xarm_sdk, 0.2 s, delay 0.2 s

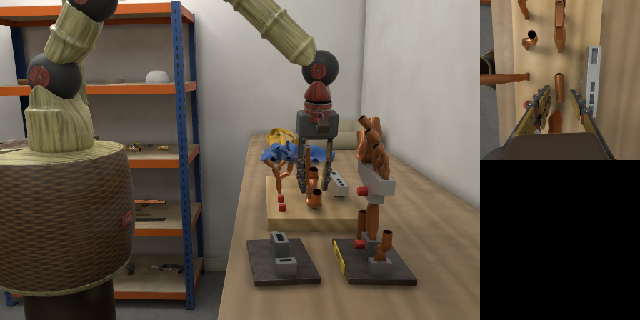R 693 41 74, -3 12 -99, 98 19 -1, 42. Camera 691 -920 345, -18 96 -22, 98 18 -2
arm.set_servo_cartesian([693.0, 41.3, 73.6, -179.6, -7.0, 101.2])
arm.set_gripper_position(273)

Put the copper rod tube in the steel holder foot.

arm.set_servo_cartesian([692.6, 42.6, 63.0, -179.6, -7.0, 101.2])
